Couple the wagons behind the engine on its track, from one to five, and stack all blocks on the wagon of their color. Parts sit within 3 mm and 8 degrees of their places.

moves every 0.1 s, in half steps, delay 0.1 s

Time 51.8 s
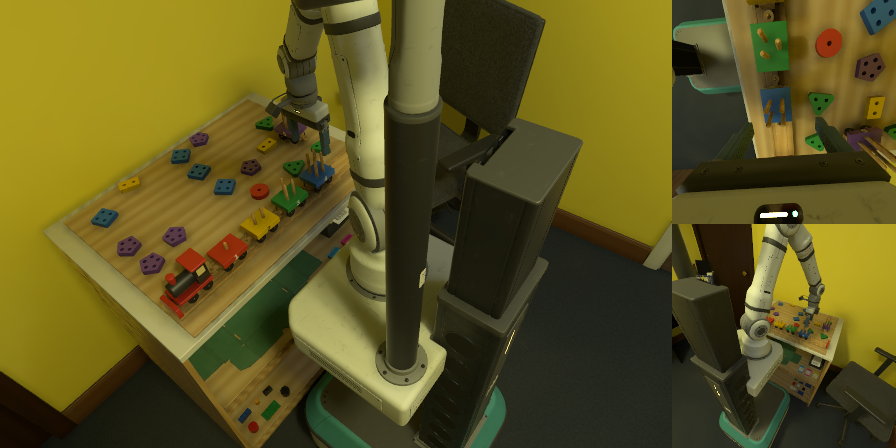C548 R467679479500600500422500562088e495556418

R461472602500494500500
R460490606500494500500
R460502609500494500500
R459508611500492500500
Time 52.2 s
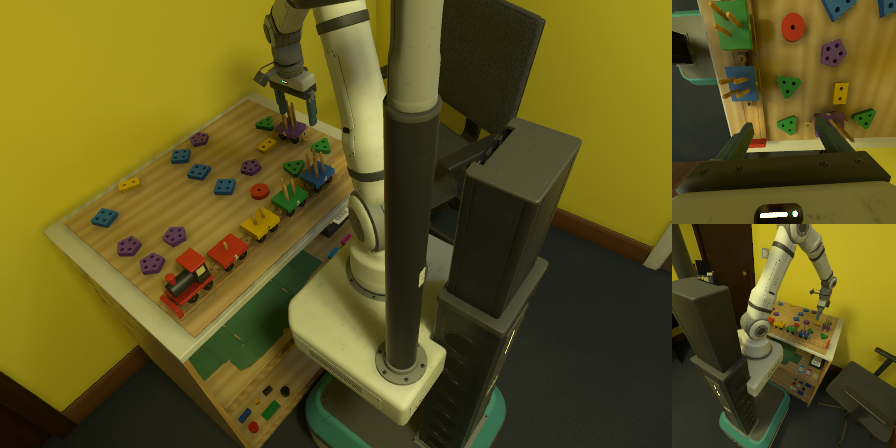C548 R458674500500600500419500559088e491561429

R458510608502492501500
R462512598502494501500
R469514586502496501500
R478516562500496500500
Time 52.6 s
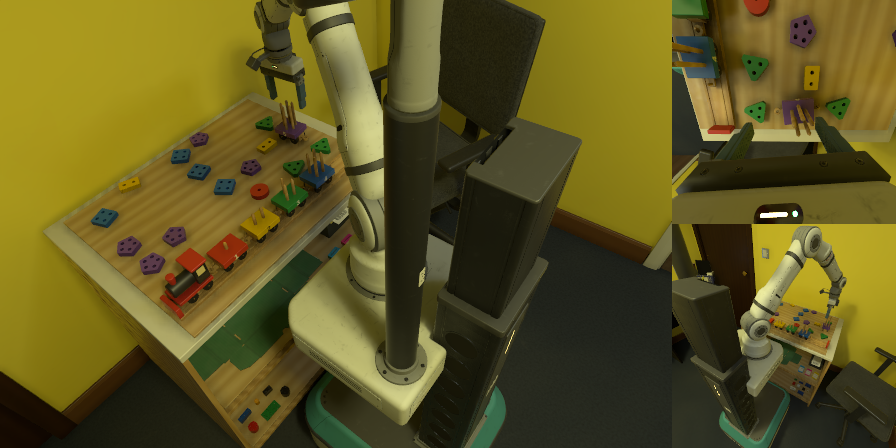C548 R450676521500600500416500555088e484572445

R485514537
R493508515
hold
R500500500
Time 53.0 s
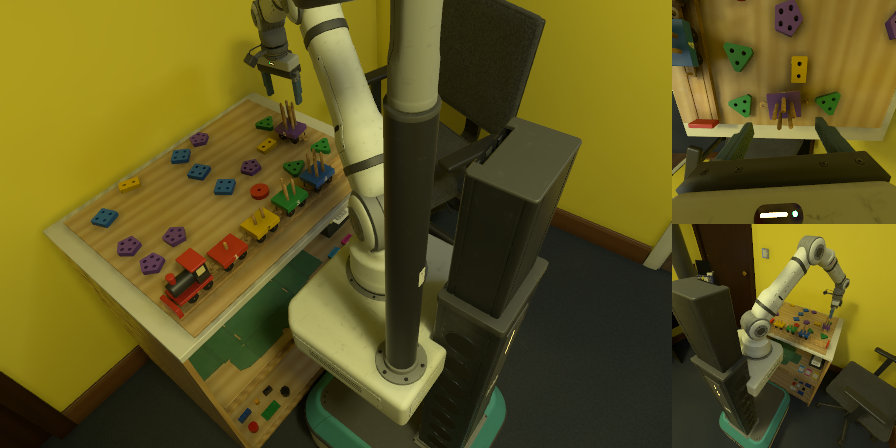C548 R447678528500600499416501554088e481578453

hold
R500504500
R500522500
R500544500503500500500
R500566500
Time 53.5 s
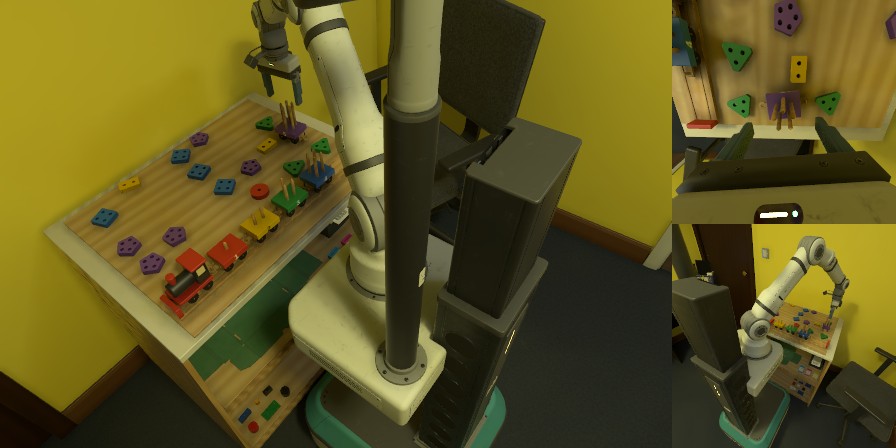C548 R447680528500600500416500554088e480579453

R500576500
R500578500
R500572500
R501554498
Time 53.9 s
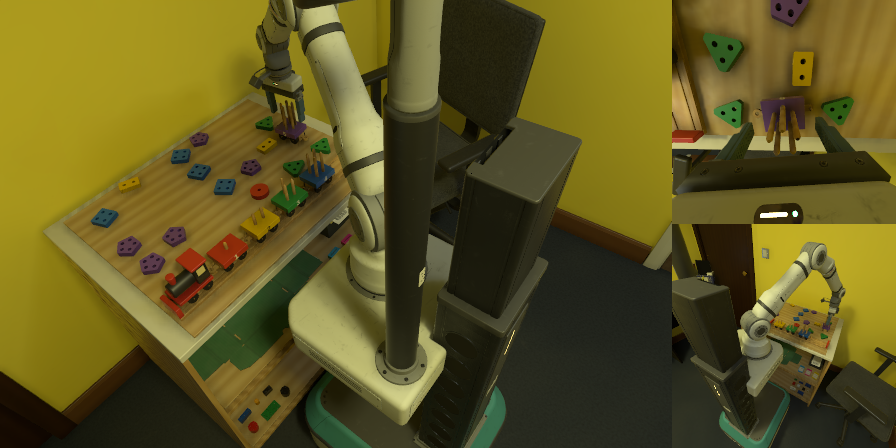C548 R447695528500600501416500554088e478584458

R501536498
R500516500
R500504500
hold
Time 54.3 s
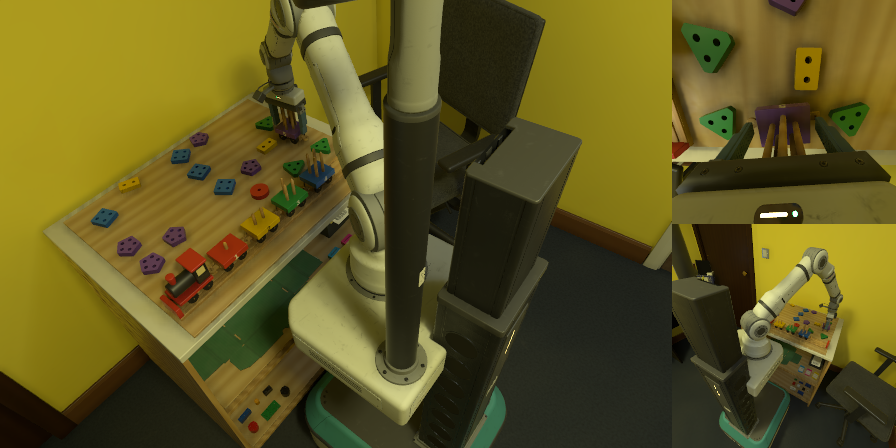C548 R447703528500600501416500554088e477588461

hold
hold
R500500500500498500460
R500500500500498500460
R500500500500500500460
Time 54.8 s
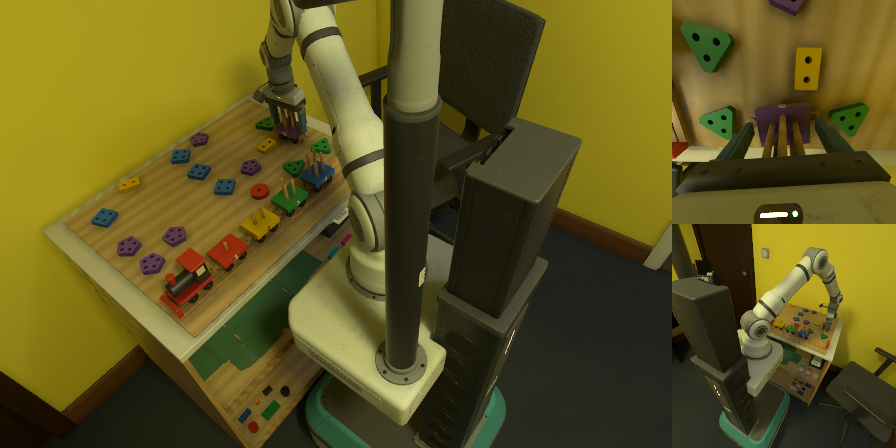C548 R447703528500600501415500553082e477588461

R500500500500500500460
R500500500500500500490
R500500500500500500490
R503496497500502500490
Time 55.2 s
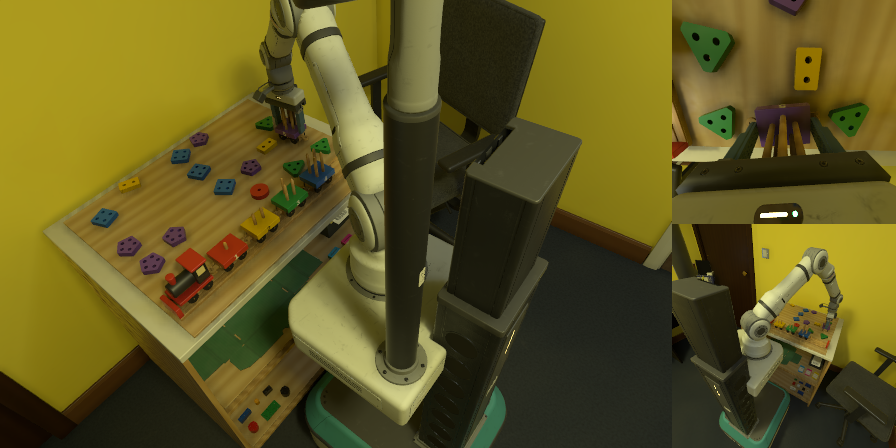C548 R447703528500600501415500553073e477588461

R510482490500512500500
R521466481500526500500
R538462466500548500500
R551466454500564500500
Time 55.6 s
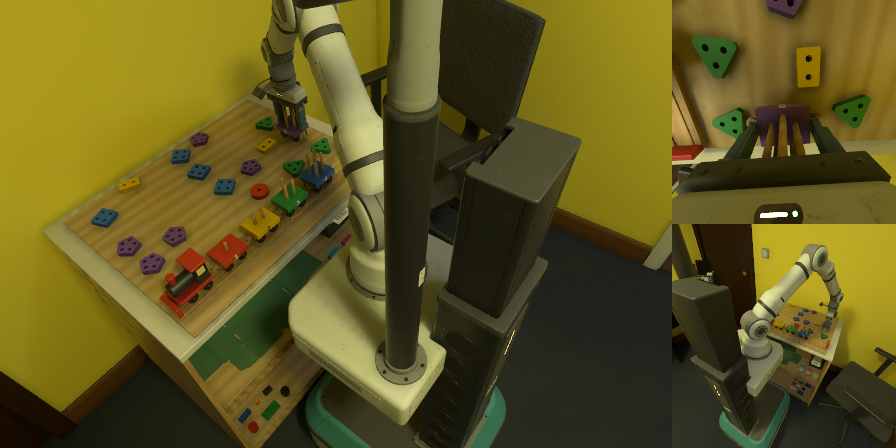C548 R450699526500600501423500563073e478585459

R557472449499572502500
R559474447497574500500
R559478447498574499500
R557480446498574499500
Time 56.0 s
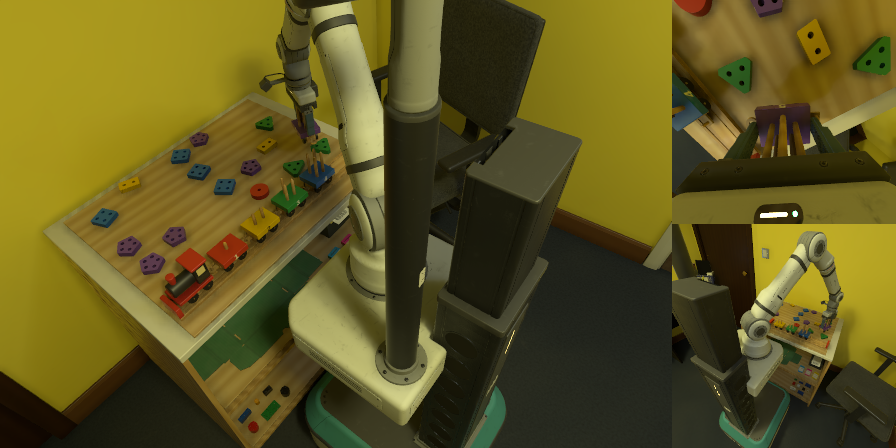C548 R462694515500600500464500593073e485575451

R557482446500574500500
R559484447500574500500
R559488447500574500500
R556494447497574500500
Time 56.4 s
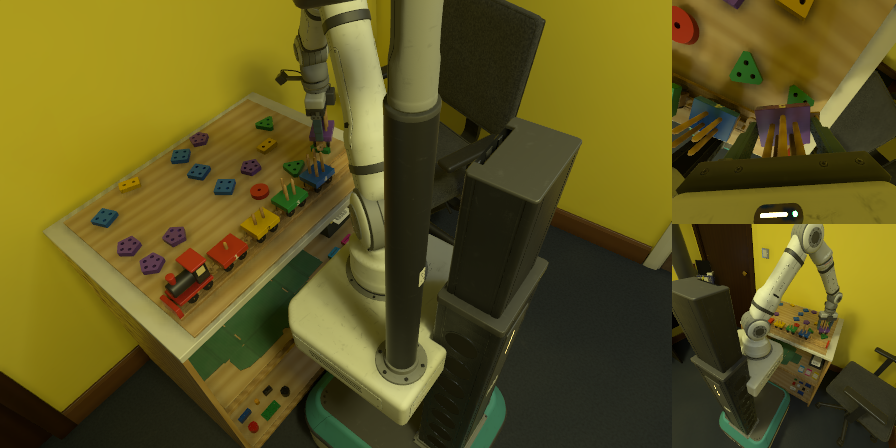C548 R474690504500600501516499599073e492567442

R552506452497568500500
R546516460500558500500
R530524473500538500500
R515524484500520500500
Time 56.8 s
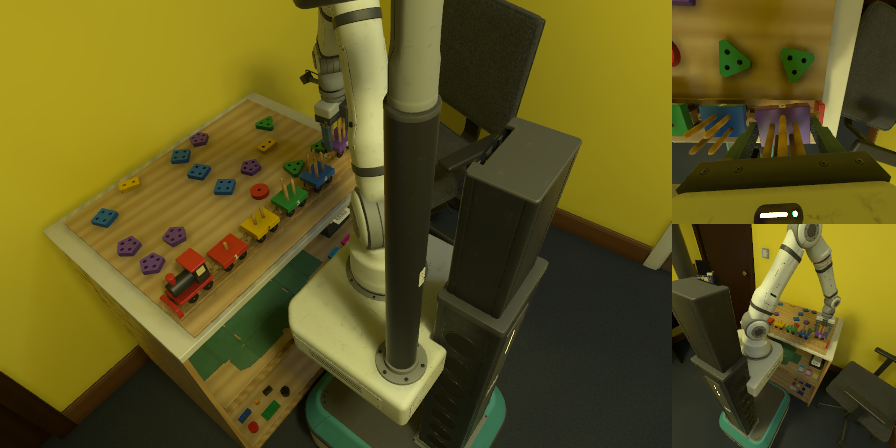C548 R484692495500600500558500581073e497563436

R505518494
hold
R500498500500500500500
hold
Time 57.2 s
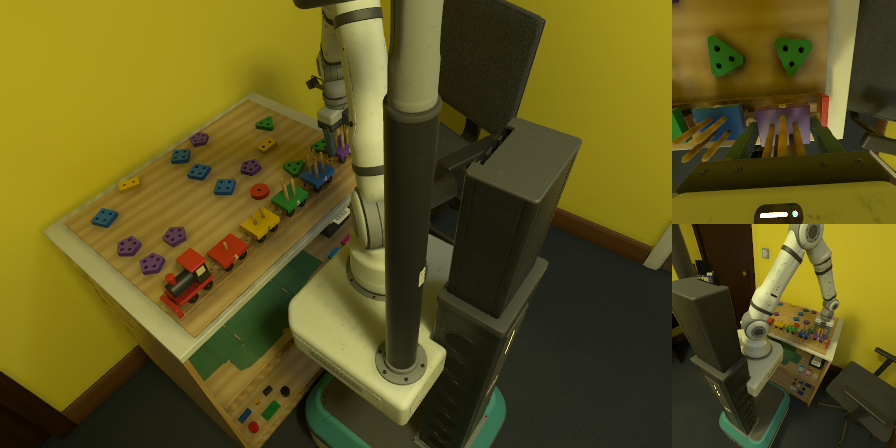C548 R485695494500600500562500578073e498564438

R499500502
R499506502
R499512502
R500516500
R500518500
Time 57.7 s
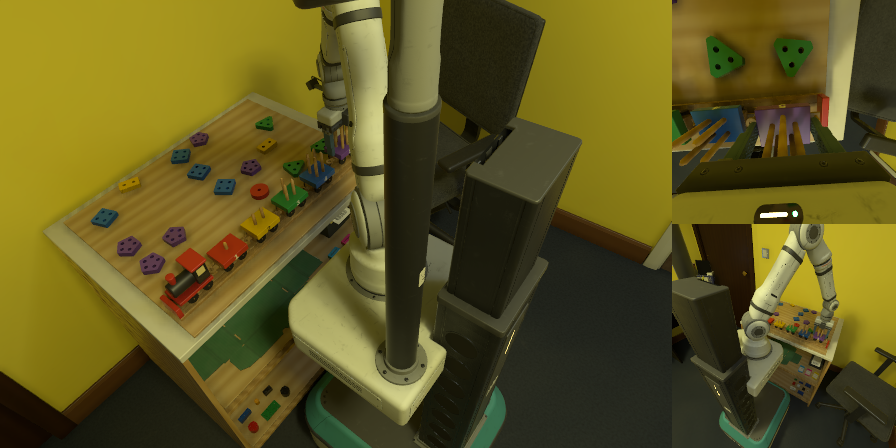C548 R485696494500600500562500578073e498564439

R500520500
R500520500
R501512498
hold
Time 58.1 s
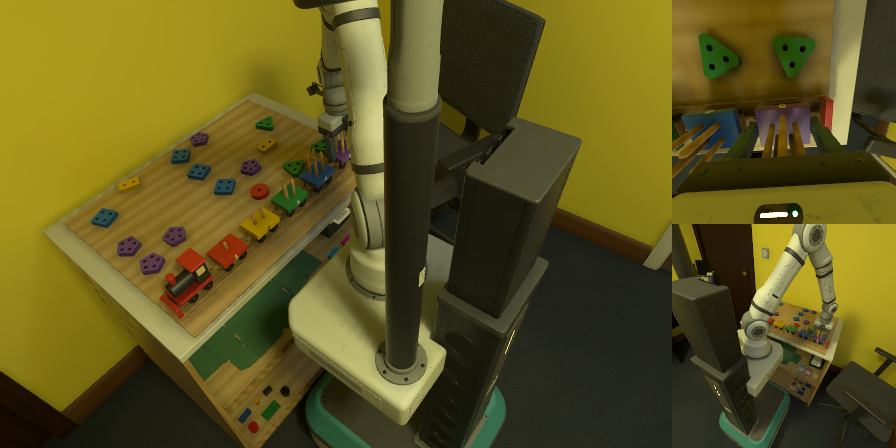C548 R485701494500600500562500578073e497566442

hold
hold
R500500500500500500511
hold
hold
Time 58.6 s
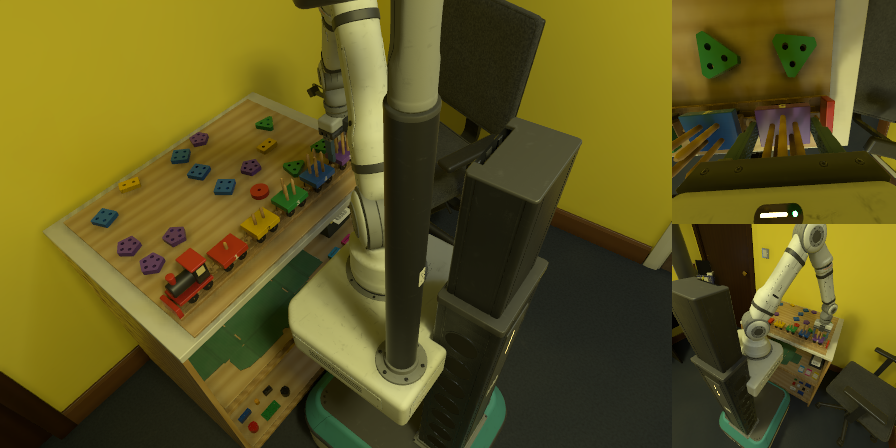C548 R485701494500600500562500578073e497567442

hold
hold
hold
R500486500
R500462500
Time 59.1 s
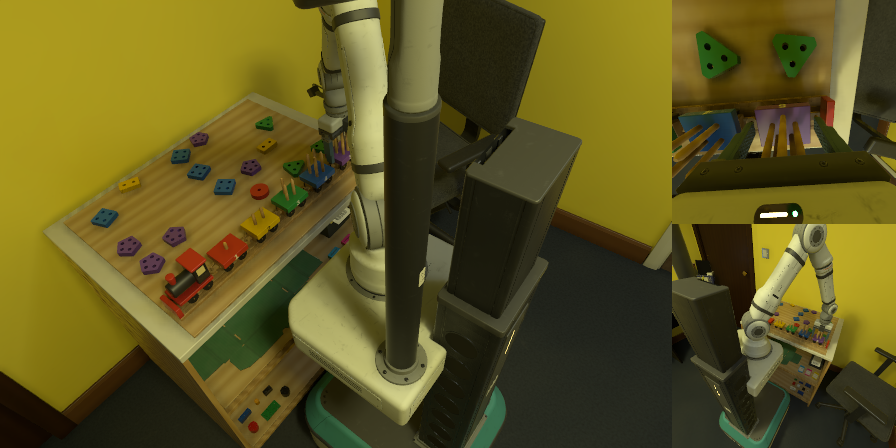C548 R485701494500600500562500578084e497567442

R500434500
R500410500
R494396498
R484396492
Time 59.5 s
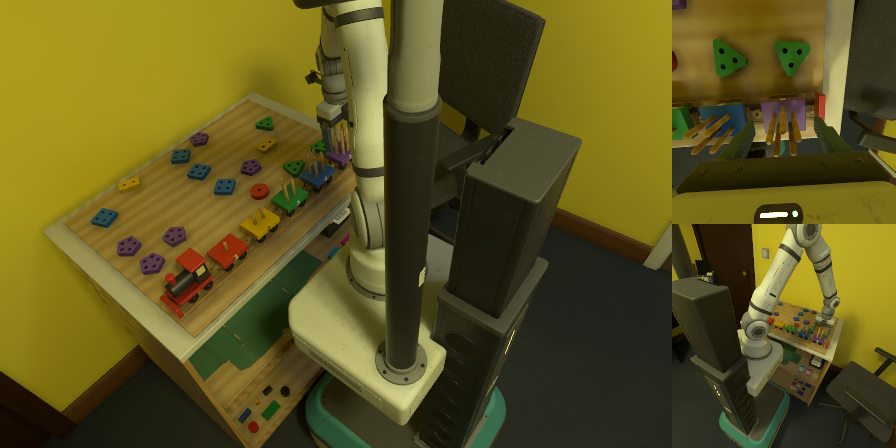C548 R485689494500600500562500578084e499562433

R460422483500502500500
R429464473500504500500
R410506465498506499500
R407536463498506499500
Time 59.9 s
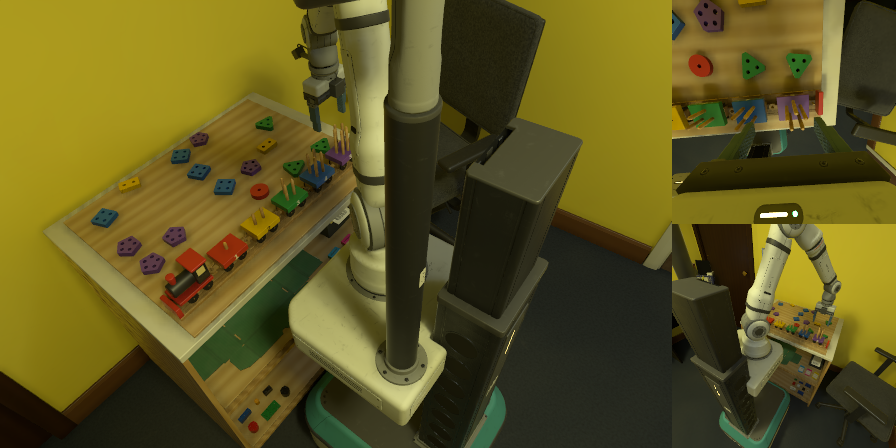C548 R477673491500600501564500577084e499557421

R411552464
R413558465499504502500
R414558466499504502500
R415558465502506501500
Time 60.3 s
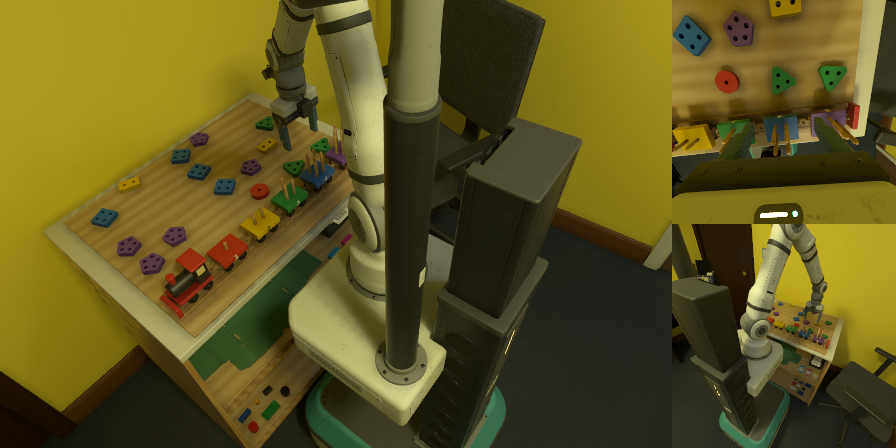C548 R459682483501600500566500575084e490559424

R415560465
R415560465499504502500
R422560470499504502500
R432554473
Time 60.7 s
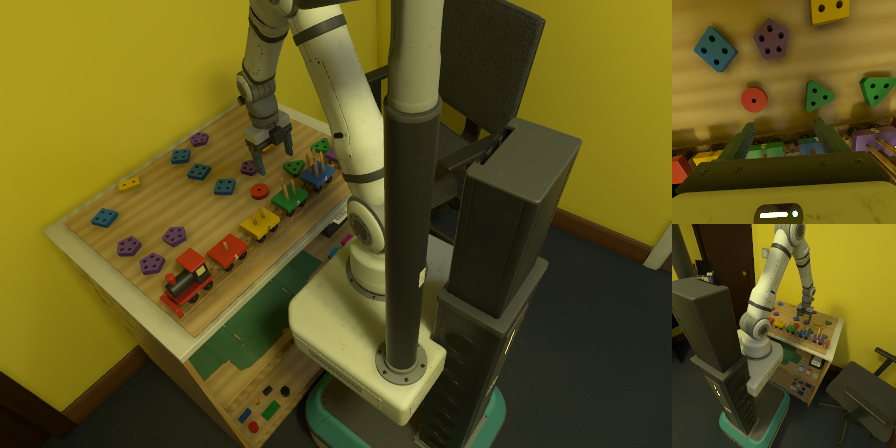C548 R441694476501600500569499573084e477564429

R448546478502502501500
R467534486499502502500
R484520495499502502500
R496508499
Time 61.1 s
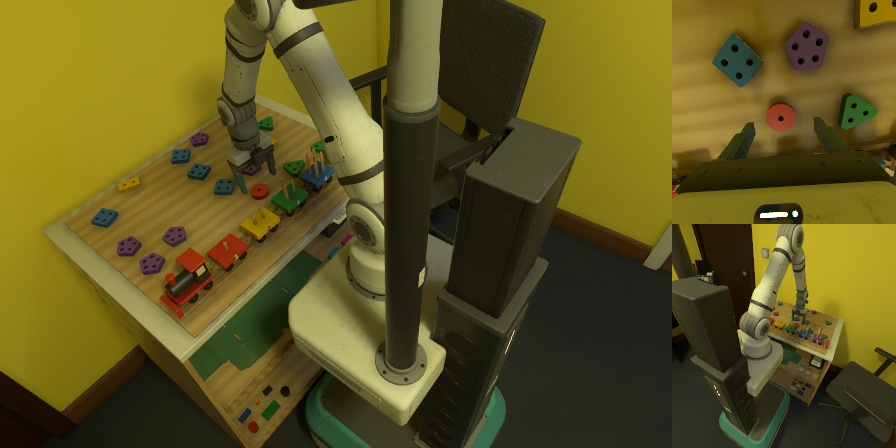C548 R430704471501600500570499571084e467570432

hold
hold
hold
R500516500500500500480
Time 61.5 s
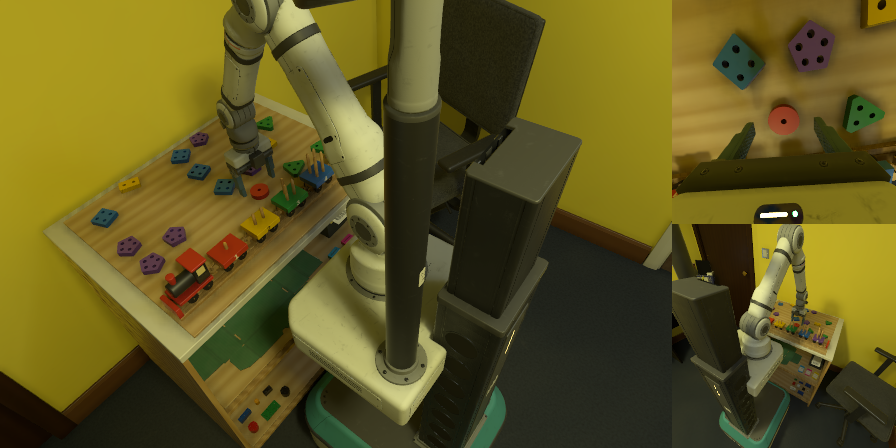C548 R429705471500600500570500571084e467571433

R500532500
R500536500
R500526500
R501514498
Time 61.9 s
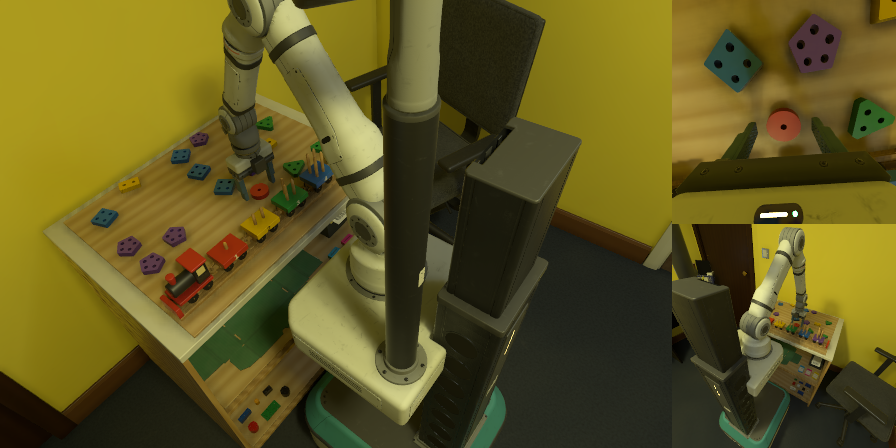C548 R429710471500600500570500571073e464574435

hold
hold
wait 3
R500498500500500500460
R500498500500500500460
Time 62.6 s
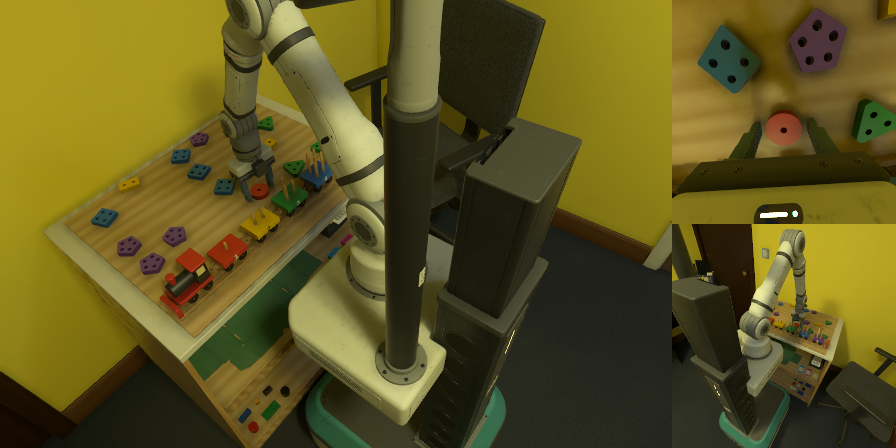C548 R429712471500600500570500571064e463575436

R500500500500500500460
R500500500500500500460
R500500500500500500460
R500500500500500500490
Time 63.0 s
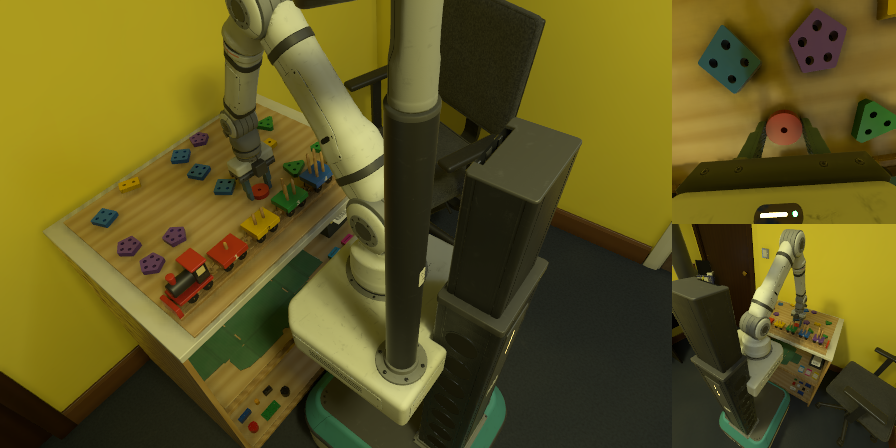C548 R429712471500600500570500571049e463575436

R500486497500500500490
R498462490500498500490
R494442469
R489434437500496500500
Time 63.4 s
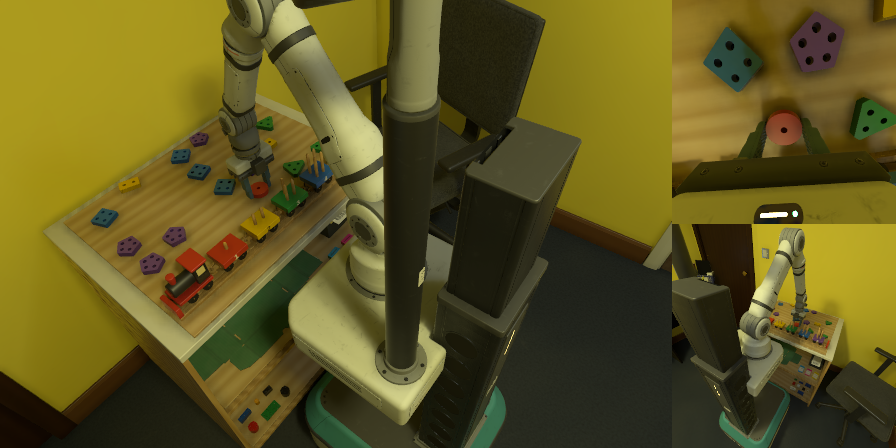C548 R429709470500600500570500571049e465572434

R484440412500496500500
R481452400500496500500
R481466394500494500500
R480474388498494499500
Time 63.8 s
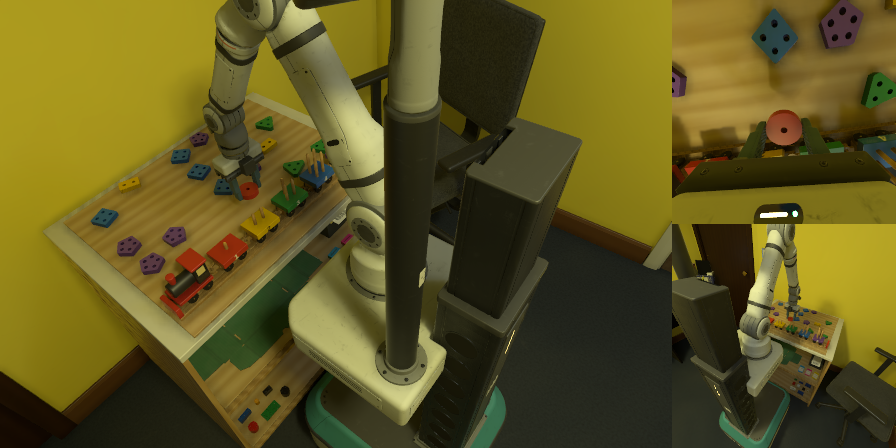C548 R426697454500600501568499573049e470564420

R479478387497494500500
R479480387497494500500
R481484394499494502500
R482488402500494500500
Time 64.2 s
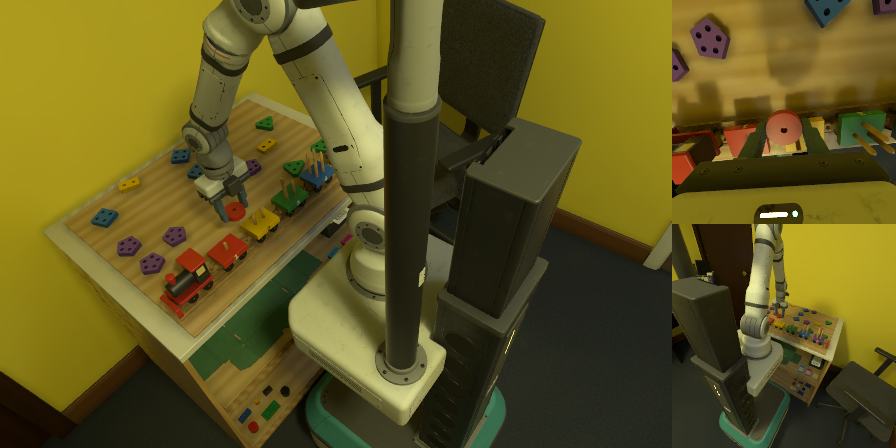C548 R423692431500600500565500576049e473559407

R486496422
R489504447
R493506471497498500500
hold
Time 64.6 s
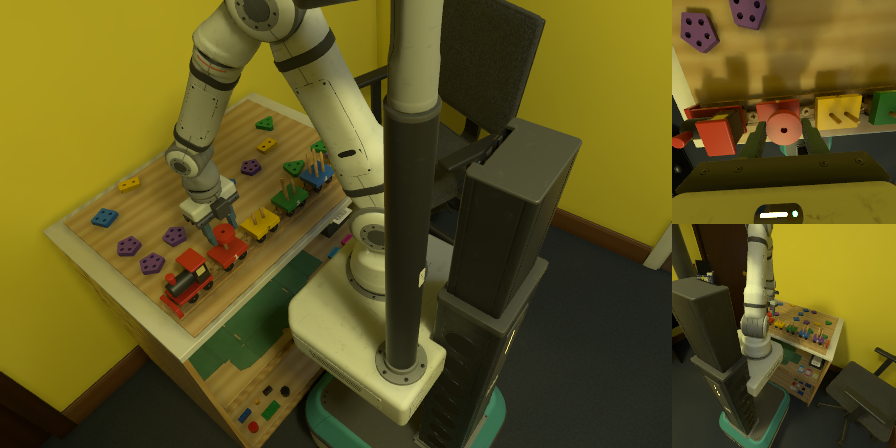C548 R420691415500600501563499578049e473558400

hold
R500500500
hold
R500506500
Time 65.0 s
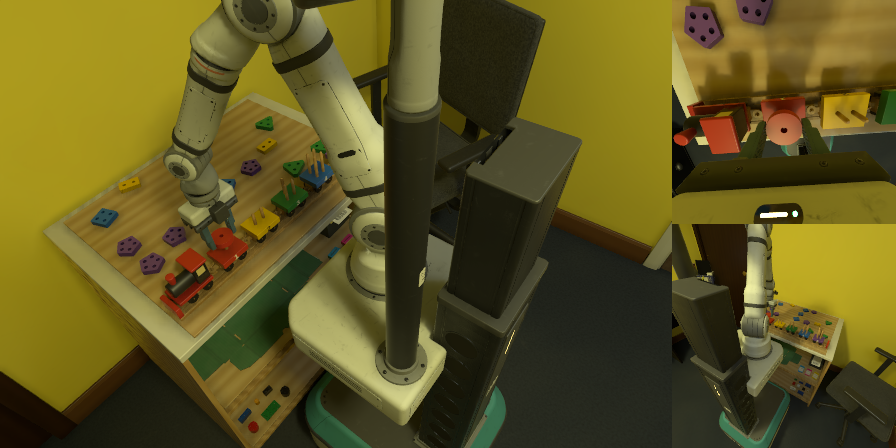C548 R419691414500600500562500578049e473558399

R502512501
R502518501
R500522500
R500526500
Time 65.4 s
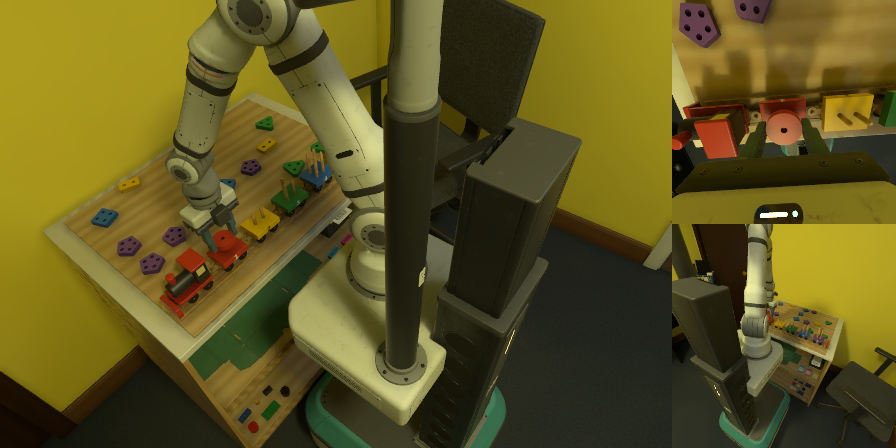C548 R419694414500600500562500578049e471559400

R500528500
R500524500
hold
hold
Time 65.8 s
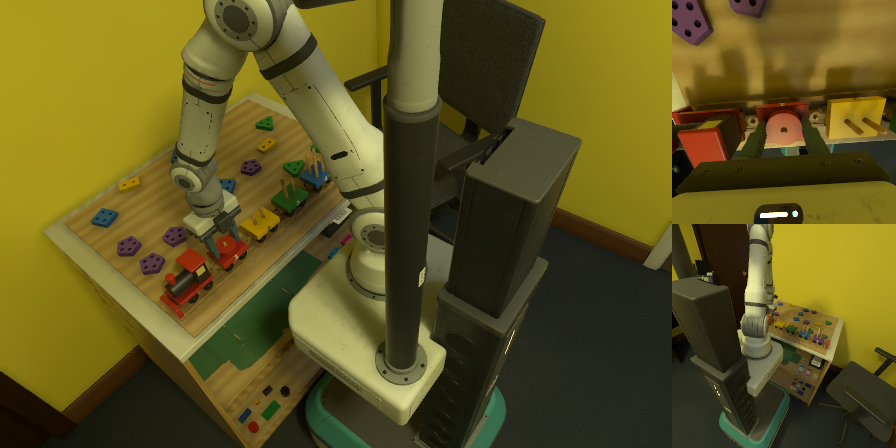C548 R419699414500600500562500578049e466561401

R500502500
hold
R500502500500500500521
hold
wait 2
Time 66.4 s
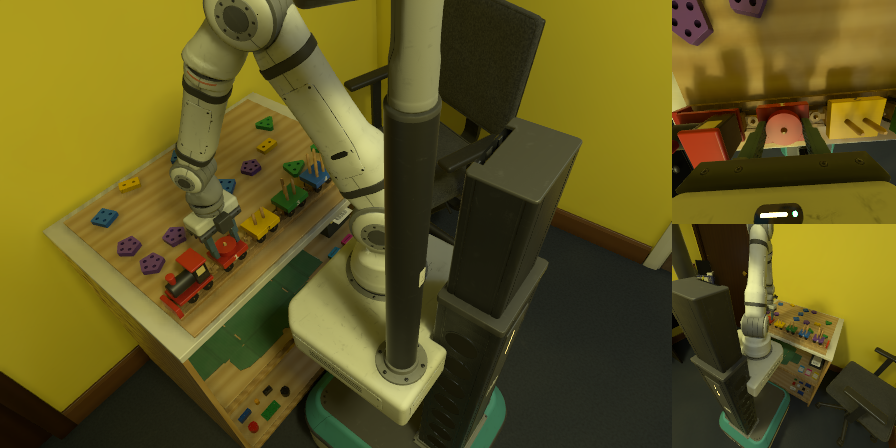C548 R419699414500600500562500578054e466561401

hold
hold
R500486503
R501460508
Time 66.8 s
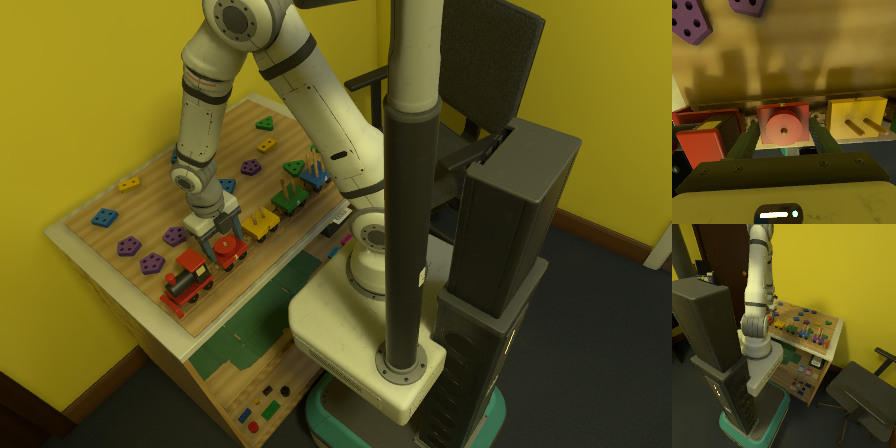C548 R419699414500600500562500578070e466561401

R503448531
R507452568
R510472598
R511490613
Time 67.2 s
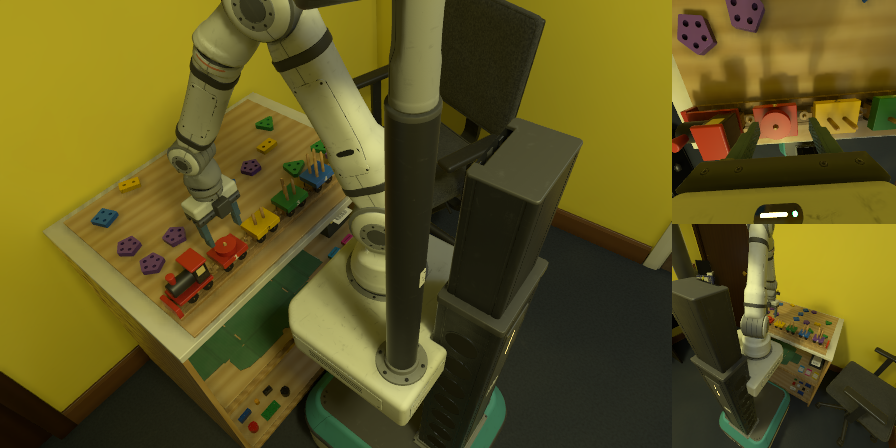C548 R420691420500600500562500578070e473558402

R513504614
R513514614
R513516614
R511518613
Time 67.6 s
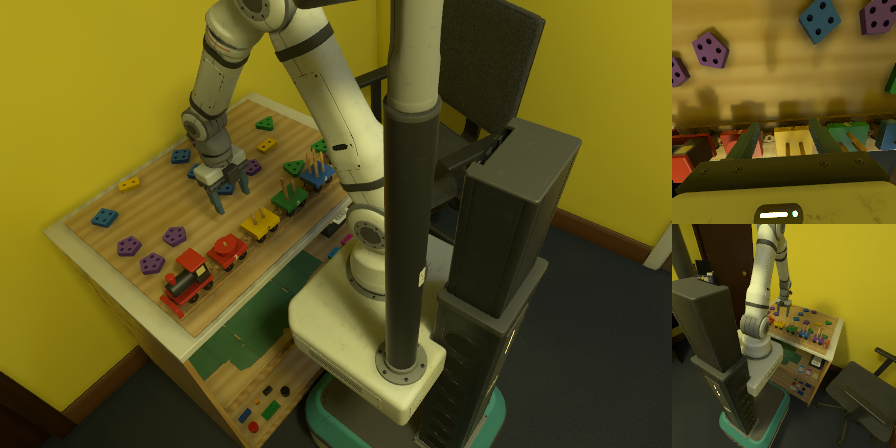C548 R422690443500600499562501578070e473560412

R511518613503498500500
R512518615
R513516614
R513516614
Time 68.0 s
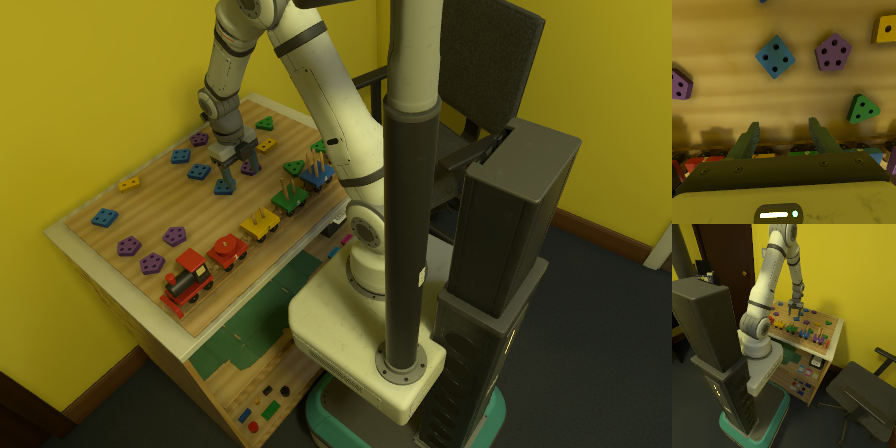C548 R424694467500600500562500579070e470566425

R511516613
R511518613
R511518613
R511520613
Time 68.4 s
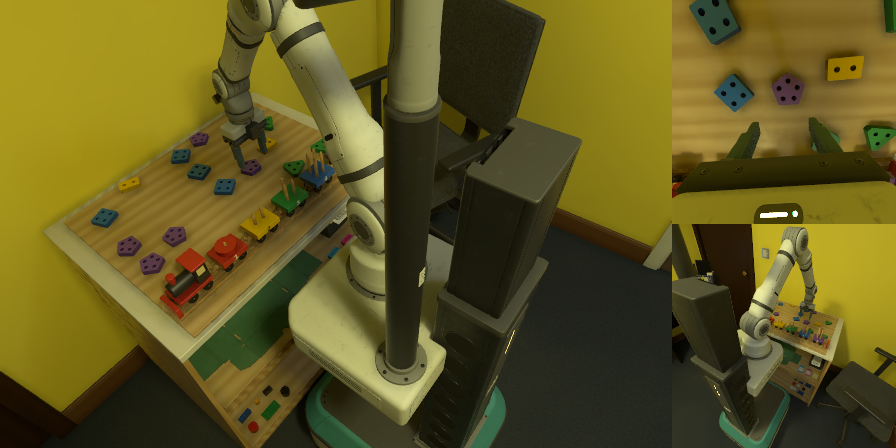C548 R426697490500600500562500579070e468574439

R512522605
R511524594
R507524573
R503522547
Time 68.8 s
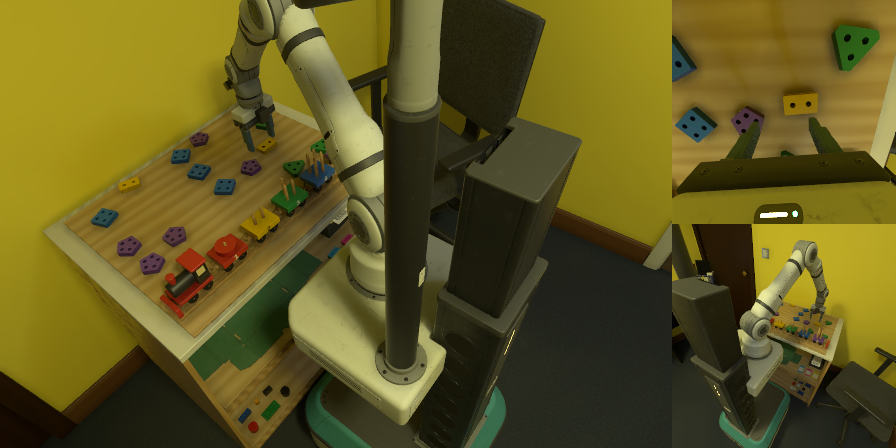C548 R429702512500600500562500579070e468584452

R502516523
hold
R502502501
hold
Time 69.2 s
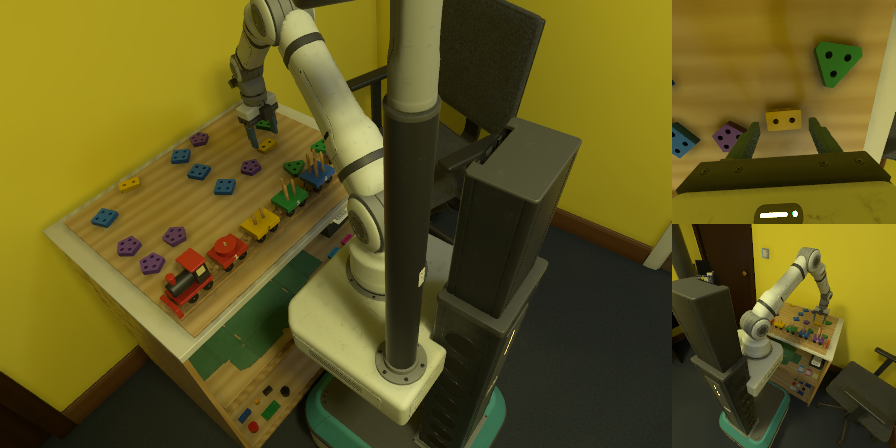C548 R429705519500600500562500579070e467589457

hold
R498516499
R498532499
R498538499
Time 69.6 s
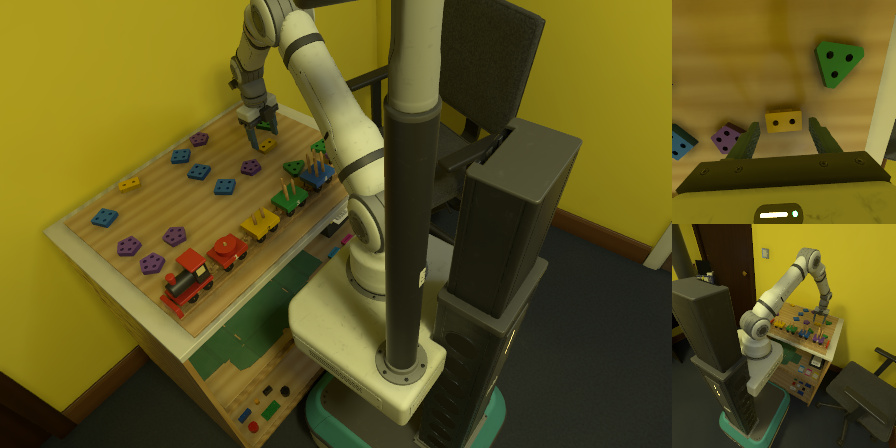C548 R429707518500600500562500579070e467589457

R500526500
R501514498
hold
hold
